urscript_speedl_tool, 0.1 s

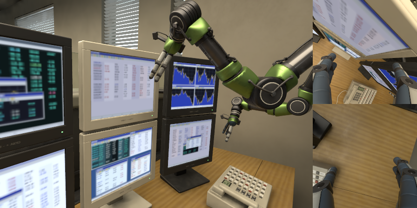R 492 380 1274, -26 96 13, 26 -7 96, 126, tips 0 -75 146, 12 74 147, -12 74 147. L 13 -24 780, -38 82 42, 25 -35 90, 126, tips 0 75 145, 12 -74 147, -12 -74 147. Camera 585, 1 14 99, 100 -4 0

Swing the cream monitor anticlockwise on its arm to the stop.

speedl(in_tool([0.000, 0.000, 0.000, 0.00, 0.00, 0.00]), a=5) # right
rq_move(0) # right
set_thumb([0.000, 0.000, 0.000]) # right
set_index([0.000, 0.000, 0.000]) # right
set_middle([0.000, 0.000, 0.000]) # right
speedl(in_tool([0.032, 0.043, 0.036, 0.04, 0.05, -0.10]), a=5) # left
rq_move(0) # left
set_thumb([0.000, 0.000, 0.000]) # left
set_index([0.000, 0.000, 0.000]) # left
set_middle([0.000, 0.000, 0.000]) # left
